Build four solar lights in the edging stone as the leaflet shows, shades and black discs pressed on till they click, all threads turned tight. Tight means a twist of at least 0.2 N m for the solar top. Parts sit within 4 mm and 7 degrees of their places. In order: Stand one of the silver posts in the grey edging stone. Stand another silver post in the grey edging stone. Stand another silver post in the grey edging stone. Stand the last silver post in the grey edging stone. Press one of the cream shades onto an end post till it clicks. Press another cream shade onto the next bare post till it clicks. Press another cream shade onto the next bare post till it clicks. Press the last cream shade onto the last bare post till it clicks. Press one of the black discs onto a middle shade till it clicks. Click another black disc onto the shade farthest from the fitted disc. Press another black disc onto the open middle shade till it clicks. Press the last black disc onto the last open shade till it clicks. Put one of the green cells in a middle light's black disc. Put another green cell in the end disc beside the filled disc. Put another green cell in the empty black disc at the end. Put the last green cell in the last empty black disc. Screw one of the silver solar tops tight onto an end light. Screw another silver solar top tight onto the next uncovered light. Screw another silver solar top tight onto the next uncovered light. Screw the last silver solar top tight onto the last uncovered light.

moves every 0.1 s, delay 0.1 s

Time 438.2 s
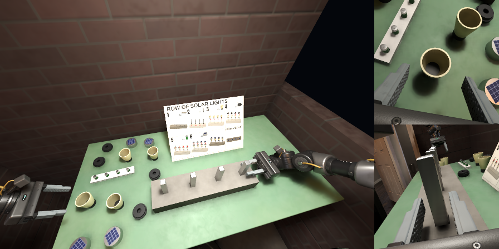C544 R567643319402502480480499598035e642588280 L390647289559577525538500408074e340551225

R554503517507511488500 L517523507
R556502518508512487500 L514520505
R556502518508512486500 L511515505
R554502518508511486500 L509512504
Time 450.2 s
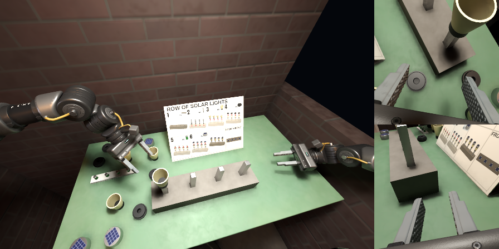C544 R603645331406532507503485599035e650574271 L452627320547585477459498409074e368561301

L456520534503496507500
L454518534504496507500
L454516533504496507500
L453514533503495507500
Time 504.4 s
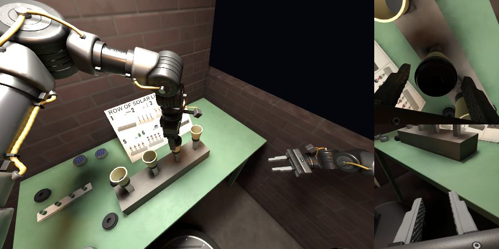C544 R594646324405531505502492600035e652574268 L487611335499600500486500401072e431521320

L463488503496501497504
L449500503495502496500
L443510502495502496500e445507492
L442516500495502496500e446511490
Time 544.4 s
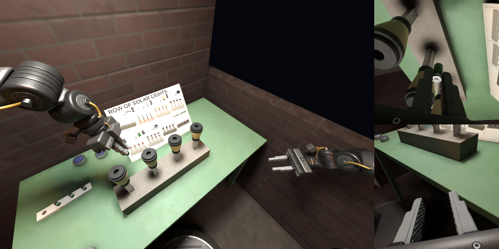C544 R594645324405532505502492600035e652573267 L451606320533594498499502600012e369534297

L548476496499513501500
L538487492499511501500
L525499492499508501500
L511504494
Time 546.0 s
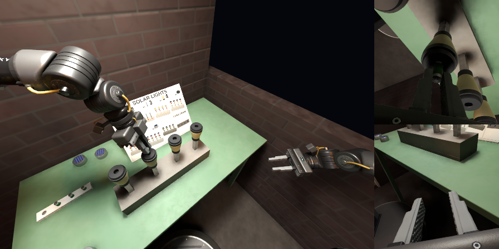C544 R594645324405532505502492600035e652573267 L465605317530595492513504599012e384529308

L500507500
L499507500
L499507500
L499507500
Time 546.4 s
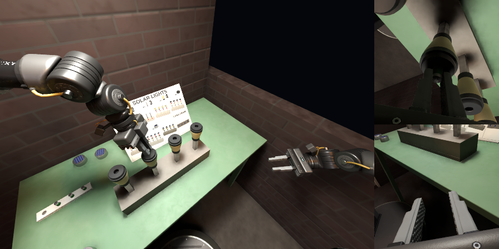C544 R594645324405532505502492600035e652573267 L465608317530595492513504599012e384531309

L500506499
hold
L500501500
hold
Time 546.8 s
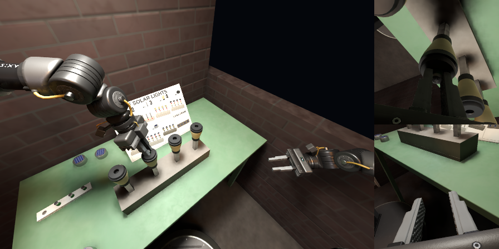C544 R594645325405532505502492600035e652573267 L465609317531595492513504599012e384532309

hold
hold
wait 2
L500501500499500500516
hold
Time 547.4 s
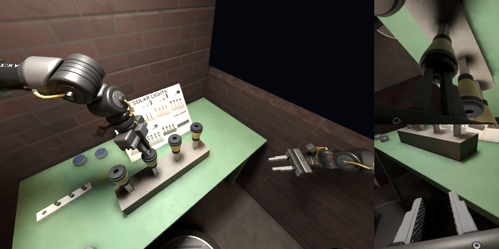C544 R594645324405532505502492600035e652573267 L465608317530595491513505599013e384531309

hold
hold
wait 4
L496492501
L489485502500501499510
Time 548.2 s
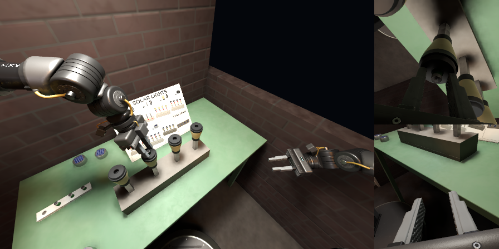C544 R594645324405532505502492600035e652573267 L465608317530595491513505599028e384531309

L473492506501501499500
L458508509502500499500
L448521508502499499500
L447526505502499499500
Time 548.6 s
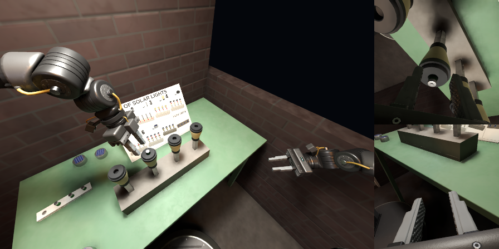C544 R594645324405531505502492600035e652573267 L450608321532595493513503599038e372534301

L448527501502499499500e464520468
L448527498502498499500e465518464
L447526495502497499500
L447525492501496499500
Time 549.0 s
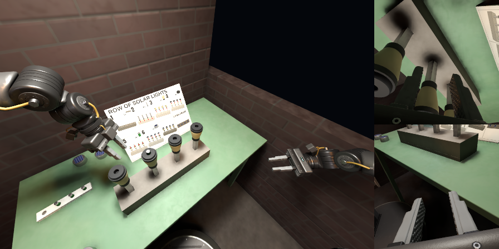C544 R594645324405531505502492600035e652573267 L429618320534594496511500599038e357542287

L446525489501495500500
L446524487501494500500
L448522485501493500500
L448521483500492500500
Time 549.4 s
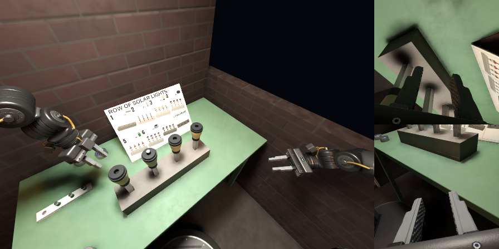C544 R594645324405532505502492600035e652573267 L408628315535594500503499600038e347550269

L448520480500490501500
L448519478500489501500
L449517476500488501500
L450517474500488501500
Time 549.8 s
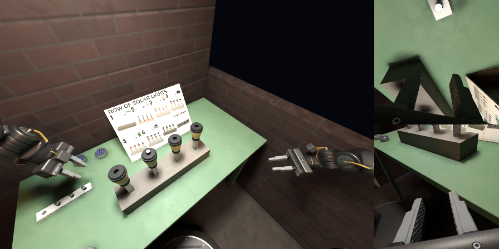C544 R594645324405532505502492600035e652573267 L390634308534594504491499600038e341556249

L451516473499487501500
L451515471499485501500
L453515469499484502500e501513454
L456515468499484502500
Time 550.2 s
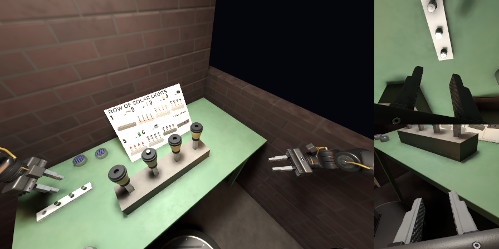C544 R594645324405532505502492600035e652573267 L370640297532594510472500596038e339561229

L467515475499486502500
L478515482499489501500
L490510492499494501500
L497505497
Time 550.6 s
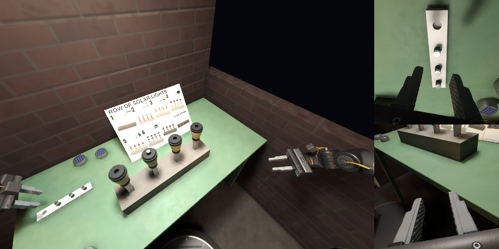C544 R594645325405532505502492600035e652574268 L358646288529595514456500590038e340564220

L500501500
hold
hold
L503510502
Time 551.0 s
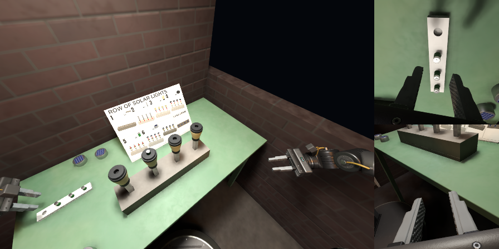C544 R594645324405532505502492600035e652574267 L358646288528595514455500589038e340564220

L506520503
L507528504
L507529505
L507526504
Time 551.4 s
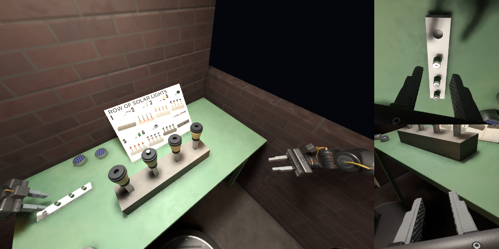C544 R594645324405532505502492600035e652574267 L360655289528595513455501589038e340563224

L507522503
L505518502
L504514502501499500461
L502508501
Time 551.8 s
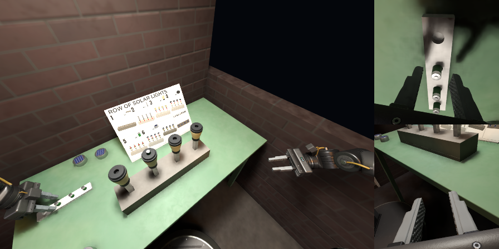C544 R594645324405532505502492600035e652574267 L363662290528595514455500589037e339563229

L501504500
hold
hold
hold
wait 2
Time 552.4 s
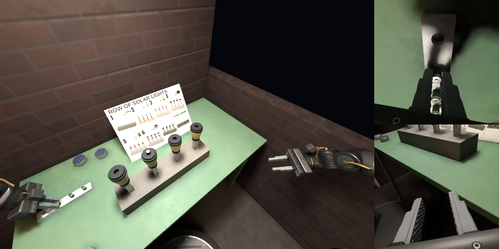C544 R594645324405532505502492600035e652574267 L363663290528595514454500589013e339563229

L501491500500501500500
L503479501500504500500
L513468505500510500500
L524465508499516500500
L533464512499520500500
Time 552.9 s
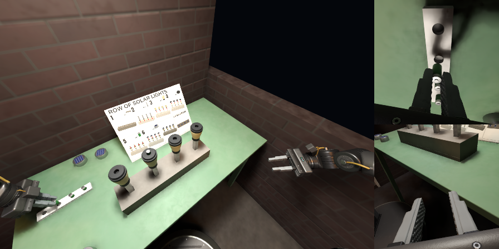C544 R594645325405532505502492600035e652574268 L366654292529595512462500593013e340562229

L537465513500522499500
L539466512500522499500
L540467511500522499500
L540468510500521499500
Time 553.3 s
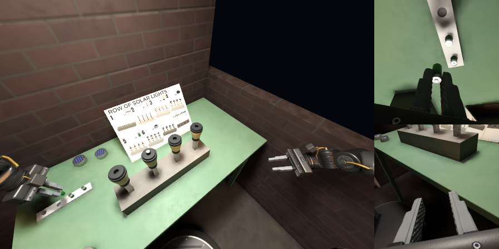C544 R594645324405532505502492600035e652574267 L380640296532595503490500600013e339559240

L540469510501521499500
L541469509501521499500
L542469508501521499500
L542470507501521499500
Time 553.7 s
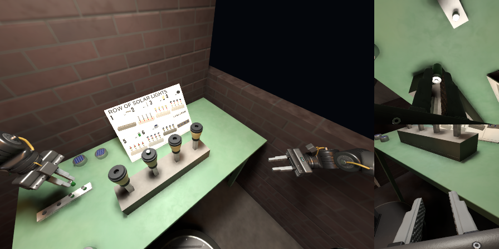C544 R594645324405532505502492600035e652574267 L399625300532595494523498597013e342553254

L542471506501521499500
L543471505501521499500e519469542
L544471504501521499500e521463540
L545471502501521499500e526463540
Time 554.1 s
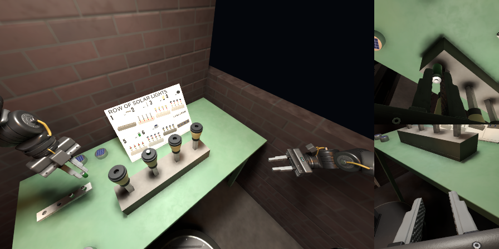C544 R594645324405532505502492600035e652573267 L413614302530595488547497588013e349542271

L546473500501521499500
L547475498501521499500
L546478496500520499500
L538488494500517500500
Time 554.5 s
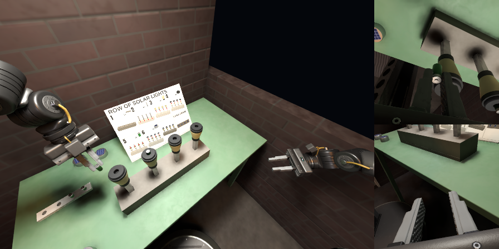C544 R594645324405532505502492600035e652573267 L432603302526595481570495571013e361531287

L527498494500512500500
L514504496500506499500
L505503499500502499500
hold
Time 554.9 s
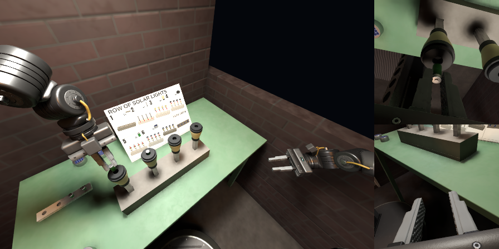C544 R594645324405531505502492600035e652573267 L441602300523595477580495560013e367529293

hold
L500501500
L500502500
L499505500499500501500
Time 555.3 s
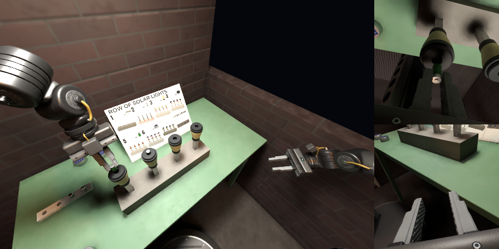C544 R594645324405532505502492600035e652573267 L441602300523595477580495560013e367529293

L498507500
L499507500499500501500
L500507500
L500507500e502499501
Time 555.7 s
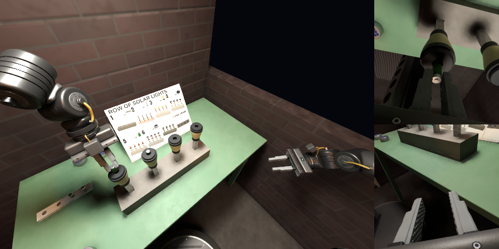C544 R594645324405532505502492600035e652573267 L441604300522595476580497560013e368530295

L500507500
L500507500
L500507500
L499507500
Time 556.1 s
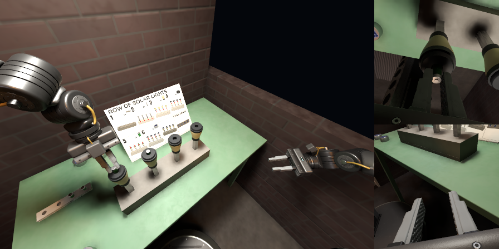C544 R594645324405532505502492600035e652573267 L441606300522595476580497560013e368530295

L500507500
L500507500
L500505500
L500501500
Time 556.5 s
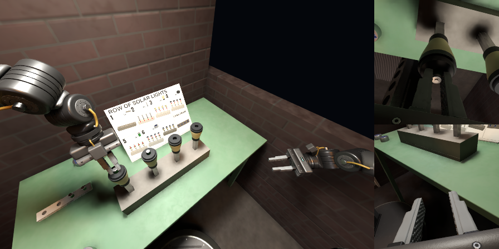C544 R594645324405532505502492600035e652573267 L441608300522595476580497560013e368531296

hold
hold
hold
hold
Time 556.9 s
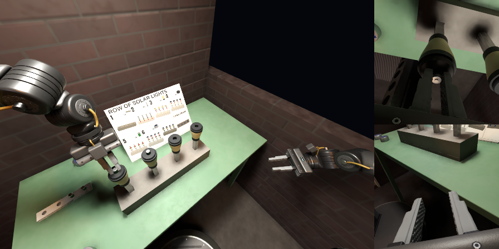C544 R594645324405532505502492600035e652573267 L441608300522595476580497560013e368531296

hold
L499501500500500500516
hold
hold
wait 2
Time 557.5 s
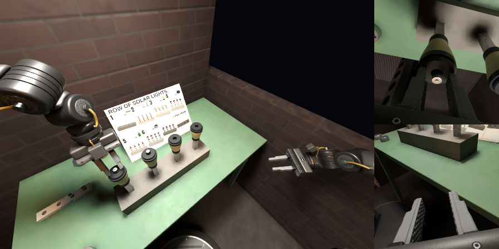C544 R594645324405532505502492600035e652573267 L441608300522595476580497560029e368531296

hold
L497491502
L492485505500498500510
L478494507499491500500
L464513506499485501500
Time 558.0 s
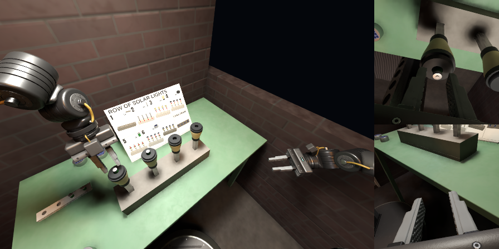C544 R594645324405531505502492600035e652573267 L437605302523595477577497564037e365530292

L454528504498481501500
L452535502499480501500
L453536500499479501500
L453535499499479502500e473524460
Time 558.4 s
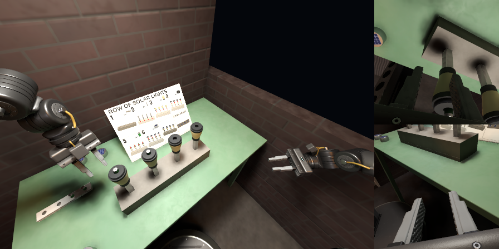C544 R594645324405532505502492600035e652573267 L419617303528594482557499582039e352542278

L453533497499480502500e477520459
L451532497500480502500
L449531496500480501500
L448529495500479501500
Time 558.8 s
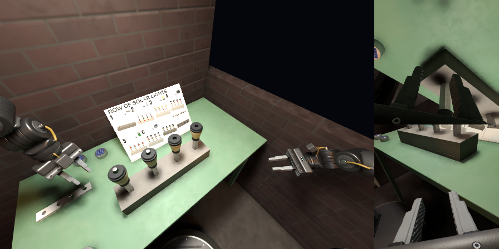C544 R594645324405532505502492600035e652573267 L397630302531595490528501596039e344550261

L447527494500479501500
L448525493500480502500
L448523493501481502500
L449522492501481501500
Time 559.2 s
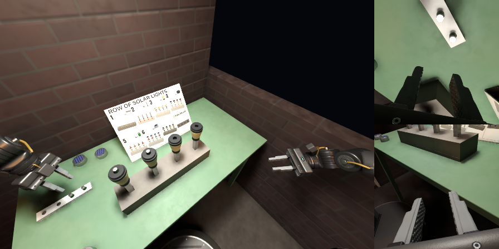C544 R594645324405532505502492600035e652573267 L379639299531595497505501600039e340557245

L460521494501484501500
L474518496501489501500
L489511499501494501500
hold
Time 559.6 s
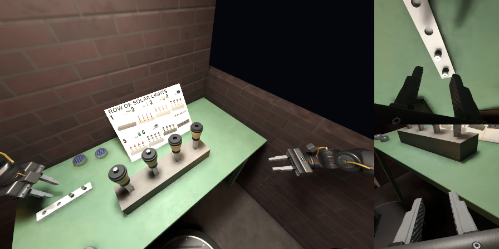C544 R594645324405532505502492600035e652573267 L367645297531595504487500599039e339560237

L500501500
hold
hold
L503510501
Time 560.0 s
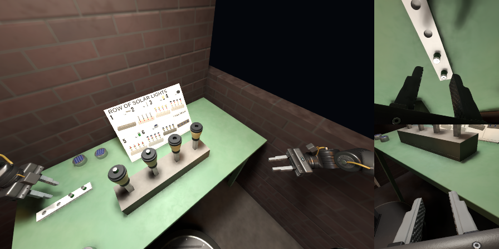C544 R594645324405532505502492600035e652573267 L367645297530595504487500599039e339560237

L507520501
L509528501
L510529502
L508527501
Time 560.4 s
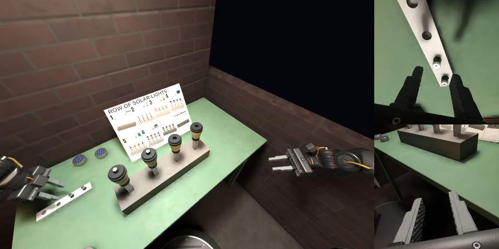C544 R594645324405532505502492600035e652573267 L370656298530595504487500599039e340560241

L507522501
L505517500
L505513501500500500461
L503509500
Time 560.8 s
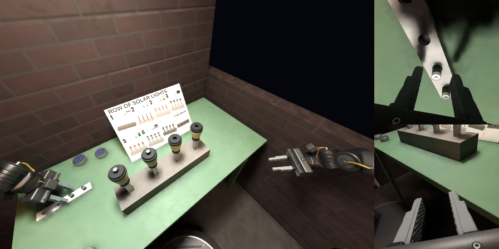C544 R594645324405532505502492600035e652573267 L373662298530595503487500599036e340561246

hold
hold
L500501500
hold
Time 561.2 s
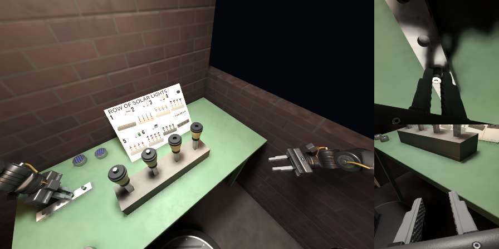C544 R594645324405532505502492600035e652573267 L373663298530595504487500599012e340561246

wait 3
L500490501
L503479503
L514471514
L527471526
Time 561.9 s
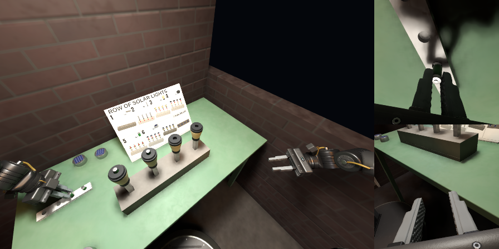C544 R594645324405532505502492600035e652573267 L373657299530595504487500599012e340560245

L537473535
L542476537
L545479536e511489545
L546480533e515486546
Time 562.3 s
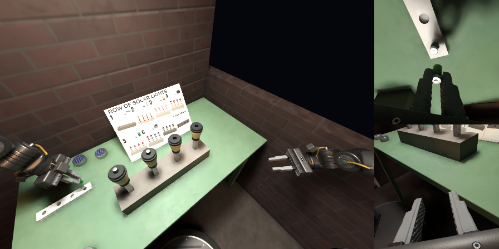C544 R594645324405532505502492600035e652573267 L388646312530595503487500599012e343557260

L547480532
L548481531
L549482530
L550481528
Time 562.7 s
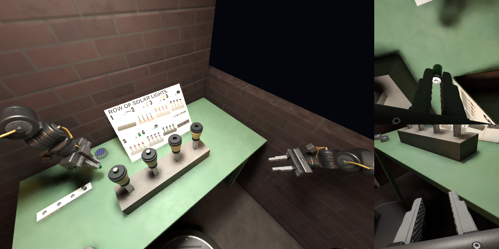C544 R594645324405532505502492600035e652573267 L409638326530595503487501599012e351552279

L551480526
L552480524e531485541
L552480523e534483539
L553480522
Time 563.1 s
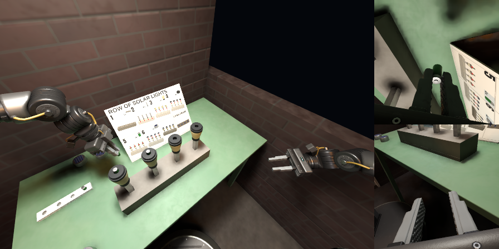C544 R594645324405532505502492600035e652573267 L430629336530595504487500599012e364547296

L553481520
L554479519
L554480517
L554480516
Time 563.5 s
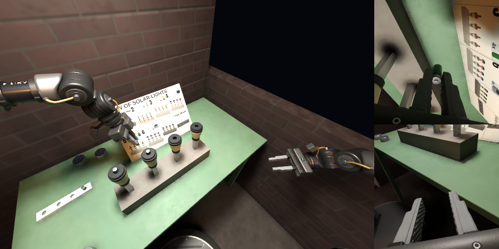C544 R594645324405532505502492600035e652573267 L451621344530595503487501599012e380542309

L554480514500500499500
L555479513e548484522
L556479511499500499500e549482519
L555480510
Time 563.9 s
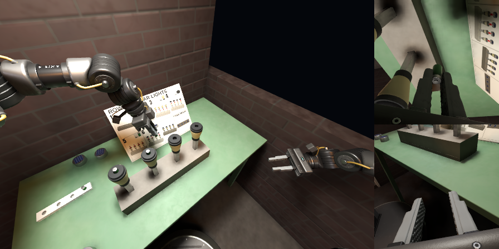C544 R594645324405532505502492600035e652573267 L470613349531595503487501599012e399536318

L555480508
L556480507
L556481504500501499500
L555484502
